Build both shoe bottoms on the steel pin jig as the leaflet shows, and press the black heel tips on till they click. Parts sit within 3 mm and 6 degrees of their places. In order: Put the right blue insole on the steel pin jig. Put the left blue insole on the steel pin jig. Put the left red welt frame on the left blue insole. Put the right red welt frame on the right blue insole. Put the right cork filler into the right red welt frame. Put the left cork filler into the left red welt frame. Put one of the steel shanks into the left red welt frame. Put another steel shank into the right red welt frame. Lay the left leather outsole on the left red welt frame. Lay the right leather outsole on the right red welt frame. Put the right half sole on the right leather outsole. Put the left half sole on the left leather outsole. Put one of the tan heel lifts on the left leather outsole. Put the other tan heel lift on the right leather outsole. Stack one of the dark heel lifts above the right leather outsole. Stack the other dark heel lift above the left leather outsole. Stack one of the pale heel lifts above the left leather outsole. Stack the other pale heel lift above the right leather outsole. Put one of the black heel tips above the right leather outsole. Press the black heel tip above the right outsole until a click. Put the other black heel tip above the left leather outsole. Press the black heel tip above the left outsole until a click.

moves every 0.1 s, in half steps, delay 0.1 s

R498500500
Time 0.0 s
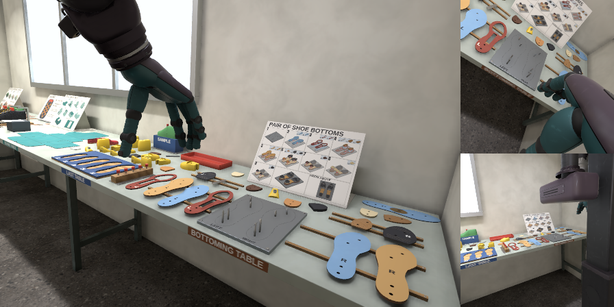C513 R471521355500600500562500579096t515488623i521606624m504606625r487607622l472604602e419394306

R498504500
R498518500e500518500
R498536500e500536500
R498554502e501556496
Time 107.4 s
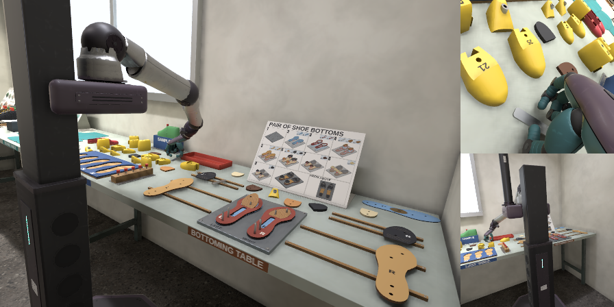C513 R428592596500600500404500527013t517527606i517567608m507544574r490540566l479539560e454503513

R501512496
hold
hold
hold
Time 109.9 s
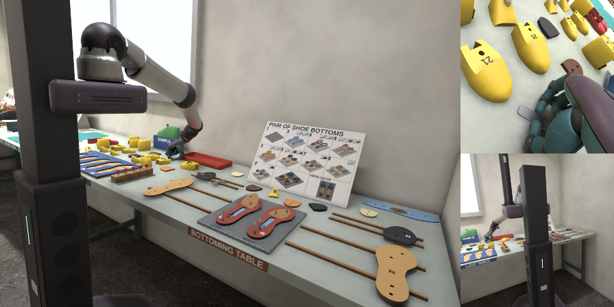C513 R428594596500600500404500527004t518533607i519558608m507544564r490541558l479541552e453504513

hold
R500482498e507498495
R500460498
R500426498
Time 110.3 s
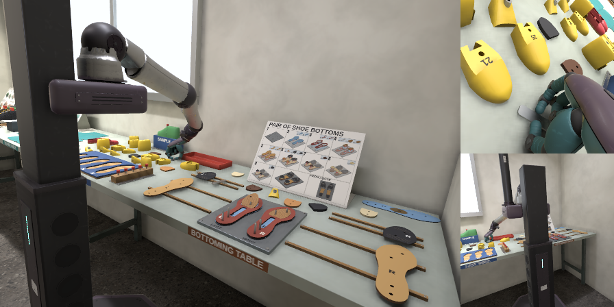C513 R428592596500600500404500527004t517533606i519558608m507545564r490542557l479541552e454503512

R501400494
R508388481
R518392463500506500500
R533422439500530500500e596442422
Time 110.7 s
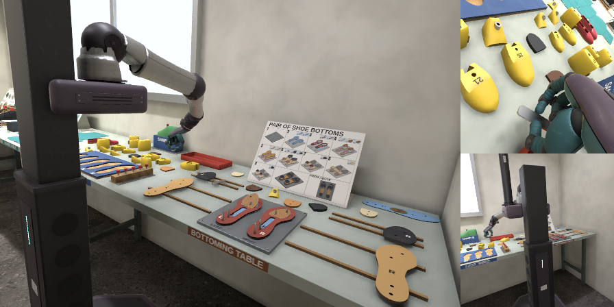C513 R429575594500600500404500527004t517533606i519558608m507545564r490542557l479541552e466491508

R543454421498556500500
R553480401498574502500
R558492389500578502500
R560498380500578502500
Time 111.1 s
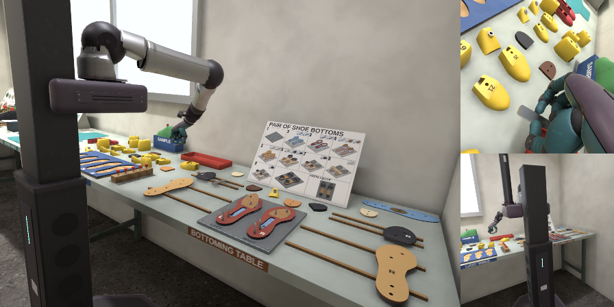C513 R438569579501600499421501561004t517533606i519558608m507545564r490542557l479541552e483480488

R560500378500576502500
R557500381498572502500
R555500385498570502500
R555498385498570502500e422318559
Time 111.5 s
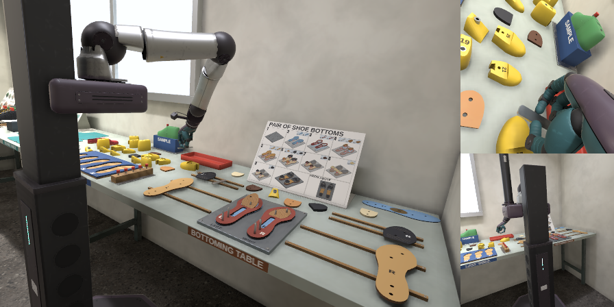C513 R448570558500600498454501589004t517533606i519558608m507545564r490542557l479541552e487455479

R559496386498574500500e404342576
R567494385498576500500e414388562
R574494383498578498500e441432537
R572496380498576498500e466460515
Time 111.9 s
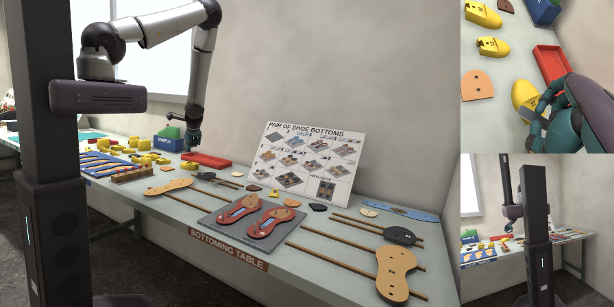C513 R458569539498600498497502600004t517533606i519558608m507545564r490542557l479541552e473433488

R568498379498576498500e485478501
R566500379496576497500e498490491
R564502379496576497500e507498485
R562502380495576497500e512502480
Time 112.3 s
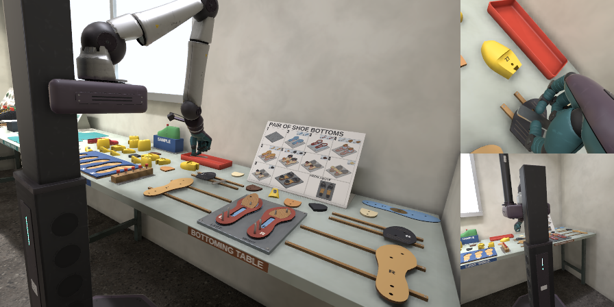C513 R470568518498600498542503591004t517533606i519558608m507545564r490542557l479541552e472429487

R562502380495576497500e516504475
R562502380496576497500e518506473
R562502380496576497500e518506471
R562502380496574497500e519506469
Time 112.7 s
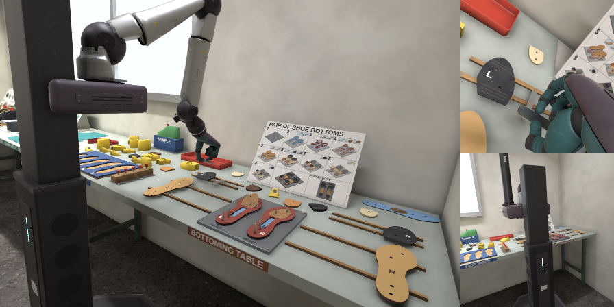C513 R482568497498600497578503562004t517533606i519558608m507545564r490542557l479541552e475429482

R561502382496574497500e519504467
R561502382496576497500e517504467
R561502382496576497500
R561502382496576499500
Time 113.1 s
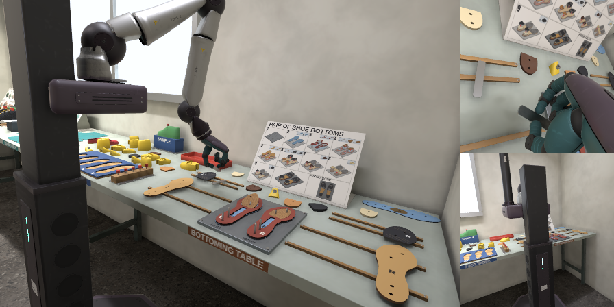C513 R493569477498600496598502522004t517533606i519558608m507545564r490542557l479541552e478430475

R561500382496576499500
R561500382496576499500
R561500384496576497500
R560502390496576497500
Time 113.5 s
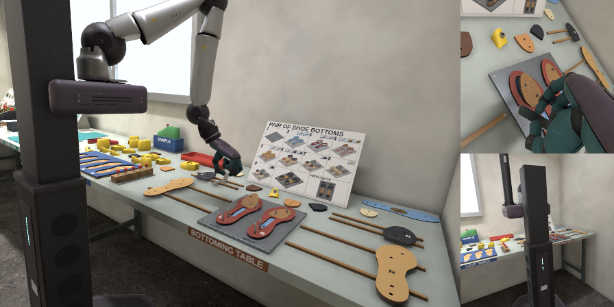C513 R504569456497600495597501476004t517533606i519558608m507545564r490542557l479541552e480429471

R553506401496572497500
R540528427496554499500
R524554452
R511554476
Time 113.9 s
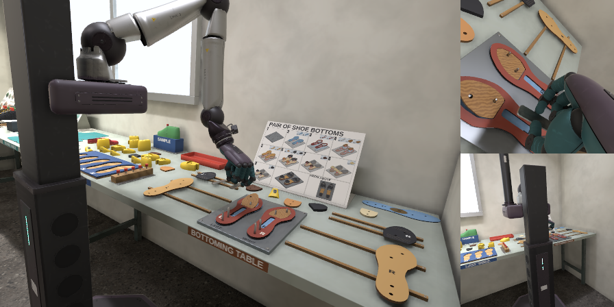C513 R512573442497600495583500445004t517533606i519558608m507545564r490542557l479541552e482435472

R504536489500502500500t501502499l500501500
hold
hold
hold
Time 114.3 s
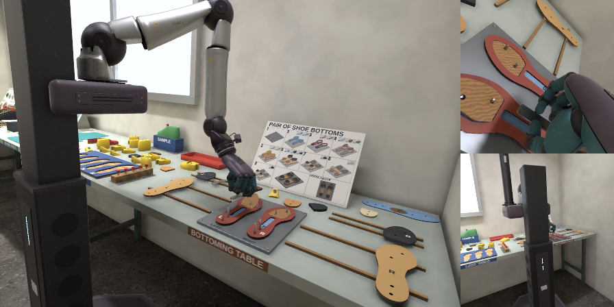C513 R512577440497600495583500444004t518533607i519558608m507545564r490542557l478541552e484439471

hold
hold
hold
R498500502
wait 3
R500520498e510518490
R501538496500498502500e519538488
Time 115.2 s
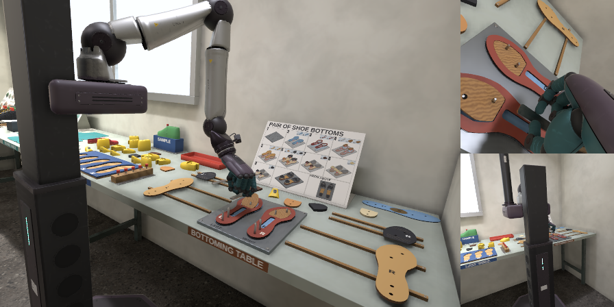C513 R512577441497600495583500444004t518533607i519558608m507545564r490542557l478542552e485440471

R501552494e523550488
R503550496e518550493
R500536500e511536498
R498518500e507520497
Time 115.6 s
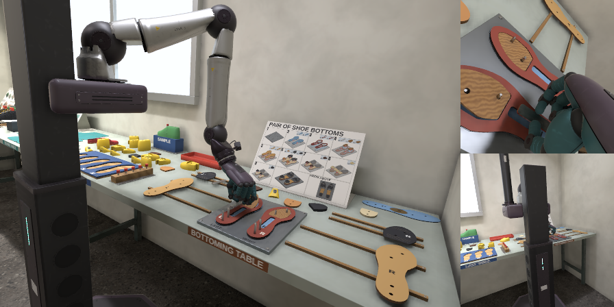C513 R513586440496600494583501445004t518533607i519558608m507545564r490542557l478542552e488448470

Re502506498
hold
hold
hold
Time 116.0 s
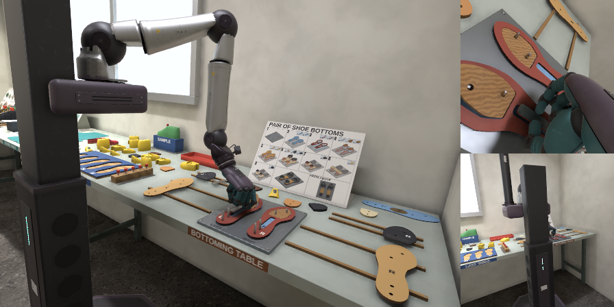C513 R513587440496600494583500445004t518533607i519558608m507545564r490542557l478542552e488449470

hold
R498502500
R498506498502498500500
R498512498
R500514498
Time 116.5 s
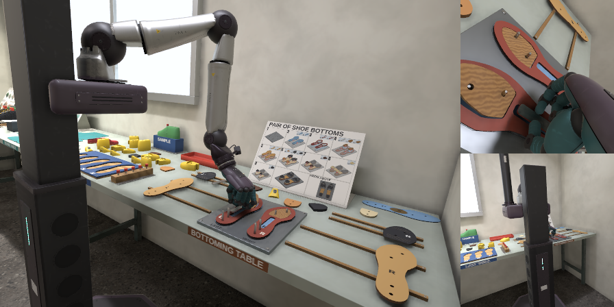C513 R513588440496600495584501445004t518533607i519558608m507545564r490542557l478542552e489450469

R500512502
hold
R500500502
Rt499503498
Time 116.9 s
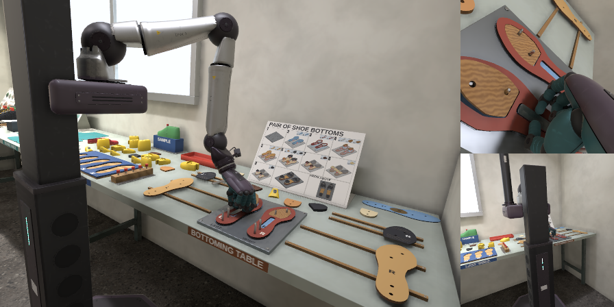C513 R513590440496600495584501445004t518532607i519558608m507545564r490542557l478542552e489451469

hold
hold
R498498500t499502498i500497498
R498496500t500501499i500499499
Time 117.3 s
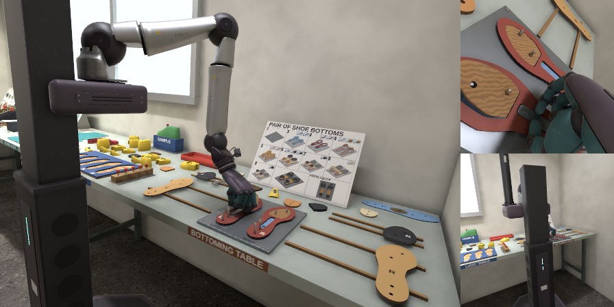C513 R513590440496600495584501445004t518533607i519558608m507545564r490542557l478542552e489451469

R498494500t500499500i500501500
R498490500t500496501i500503500
R498490500t500494501i500505500
R498486500t500495500i499508500m500499505r500499504l500499502
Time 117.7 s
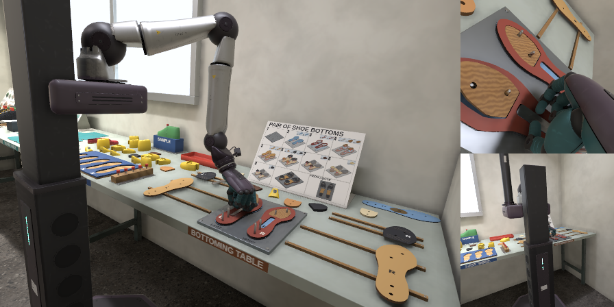C513 R513589440496600495584501445007t518530607i519560608m507545564r490542557l478542552e489450469

R498472500m500499507l501497503
R498456498m500499507r500499503l500499503
R498446498m500500505r500500502
R498446498t499500499m500500503r500500502l500500502
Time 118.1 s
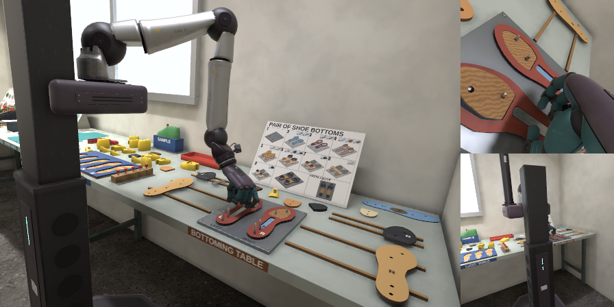C513 R513584440496600495584501445014t518526607i518567608m507543571r490541561l478540555e487444469

R498462500m500500502
R498480500r500500502
Rr500500502l500500502
Rr500500502
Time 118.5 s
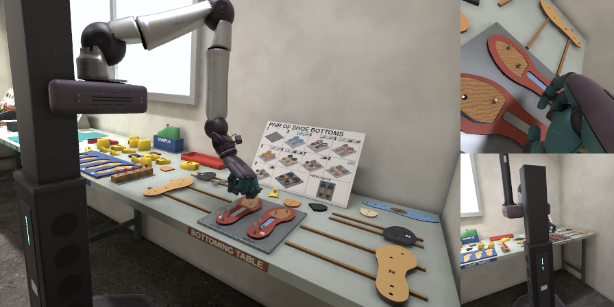C513 R513578440496600495584501445014t517527606i518567608m507543574r490541563l478539557e485440469

R498498500
Rr500499501l501500501
Rr500499501l501500501
R501498504t501505500i500495500r500499501
R512500523500502498500
R525502546503502496500i500495500
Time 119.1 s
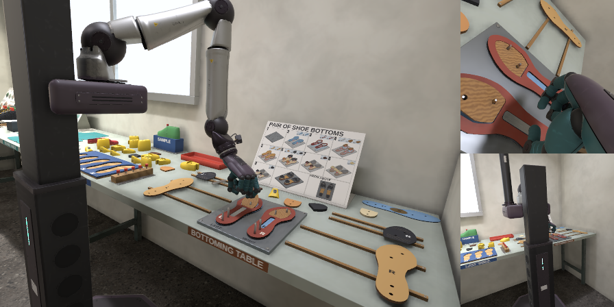C513 R513578441496600495584501445011t517529606i518565608m507543574r490540566l479539559e485440471

R534504562503502496500t500502500i501495500
R537506569505502495500i501495500
R538506571t500502500
R538506571505502495500t500503500
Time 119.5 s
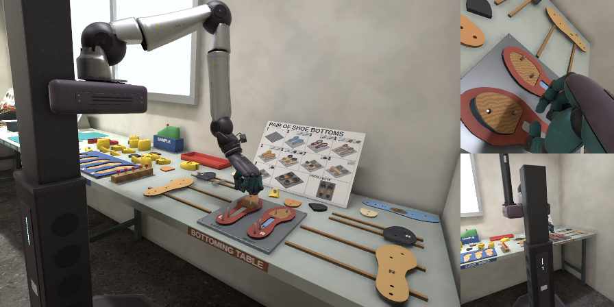C513 R520579451498600497583500444004t518532606i519559608m507543574r490540566l479539559e482442480

R536508565t500504500
R530514553503502496500t500500499i500498499
R519524537t500503498i500496498m500500499r500500498l500500499
R510530519t500500499i500499499m499500501r499500500l500499500
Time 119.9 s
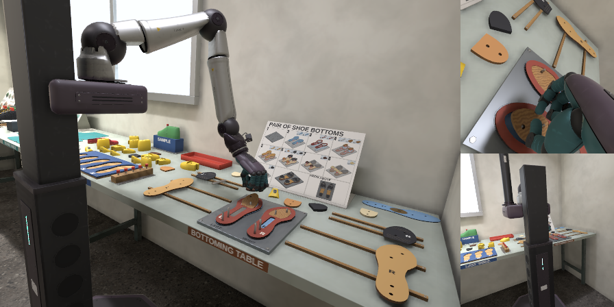C513 R526581462500600499582500443000t518535606i519557608m507543574r490540566l479539559e479446489

R503530507t500503499i500497499m500500499r500500499l500500499
R500522502t500500501i500503501m500500501r500500501l500500501
R498514500
R498510500
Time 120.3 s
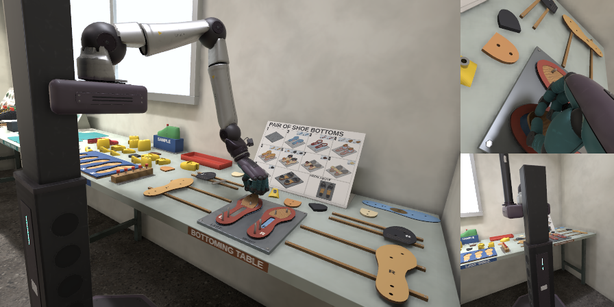C513 R527586464500600499582500443000t518537605i519556607m507543573r490540565l479539559e480450490

R498510498t500500501
R498512498
R498512498
R498510500
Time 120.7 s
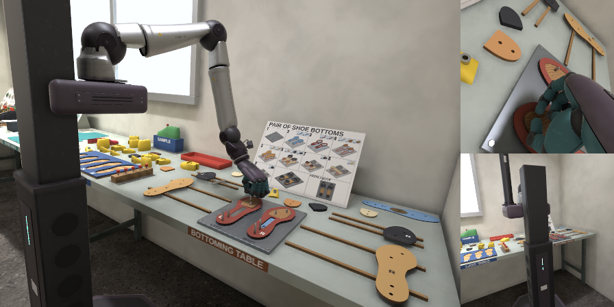C513 R527588464500600499582500443000t518536606i519558608m507543574r490540566l478539560e480452490

R500510500
R500510500
hold
R496500497i499500501
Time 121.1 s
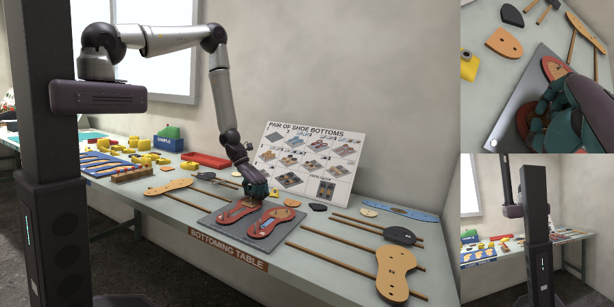C513 R527589464500600499582499443000t518536606i519557607m507543574r490540566l478539560e481454490

R496480499
R495458495
R489446483
R478446467t500494500i499506500
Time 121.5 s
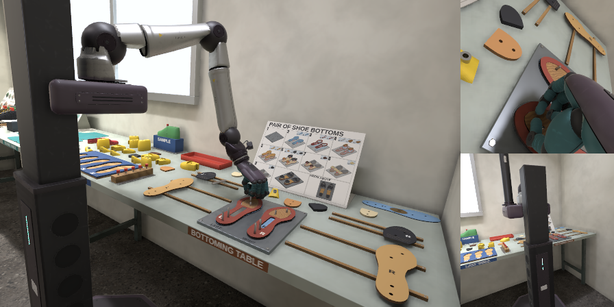C513 R527586464500600499582500443000t518536606i518558608m507543574r490540566l478539560e479449490

R469458453t500490501i499509500
R466468446
R474480460502500500500t500495500
R485490476
